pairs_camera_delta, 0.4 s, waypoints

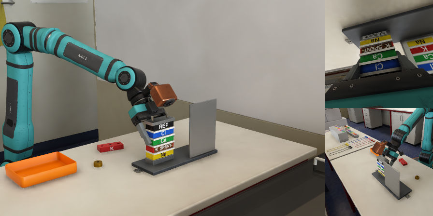R -10 96 1345, 43 86 -27, 74 -17 65, 88. Camera 521, 0 -97 -25

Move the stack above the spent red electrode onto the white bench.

position x=+0 y=-43 z=-11 grip=-11
